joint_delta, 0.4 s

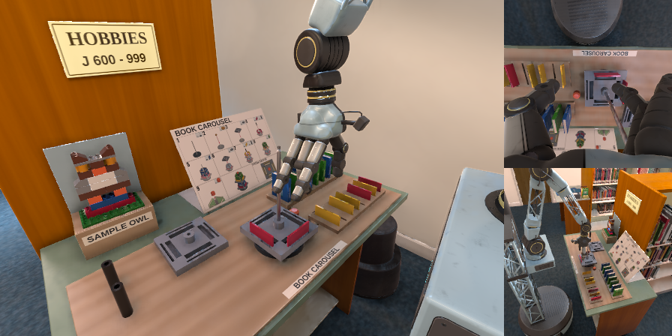R joints -12 11 -21 141 8 35 -97, 419 -47 212, -11 2 -99, 16 99 1, 96, tips 0 -64 176, 30 123 158, 0 55 178, -30 120 162. Torso joints 548. Camera 182 450 499, 62 -66 -43, -74 -67 -5

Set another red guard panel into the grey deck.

R595547436500564474450499t500504500i500500500m500503500r500506495
